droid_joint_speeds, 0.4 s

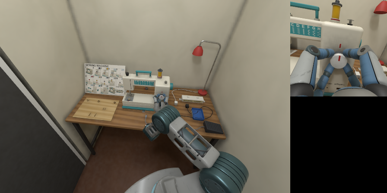R joints 100 -117 71 95 79 -40 -160, 605 -273 916, 85 -53 1, -42 -68 -59, 37, tips 0 -28 157, 28 0 157, 0 29 157, -29 0 156. Torso joints 565. Base. Head -24 41. Camera 17 129 1545, 69 -31 -66, -41 -91 0

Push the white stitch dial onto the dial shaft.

[-0.07, 0.11, 0.00, -0.04, -0.05, -0.03, -0.06, 0.86, 0.000, 0.000, 0.000, 0.000, 0.000, 0.002, 0.000, 0.000, 0.000, 0.000, 0.000, 0.000, 0.000, 0.000, 0.000, 0.000, 0.00, 0.00]
